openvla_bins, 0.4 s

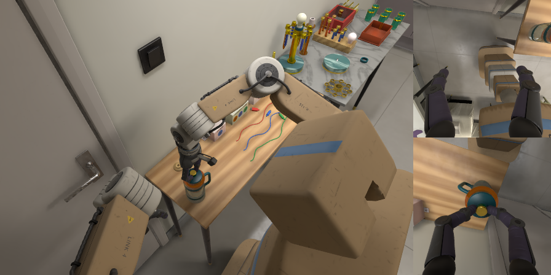R -45 121 939, 3 61 79, -48 71 -52, 16, tips 0 -17 144, 0 15 144. L -155 257 707, 5 61 79, 56 -67 49, 126, tips 0 75 146, 0 -74 147. Base. Camera 985, -5 -61 -79

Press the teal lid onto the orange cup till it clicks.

125 120 121 129 128 129 2 128 128 128 128 128 128 126 128 129 128 128 128 255 128 128 128 128 128 128 128 128 128
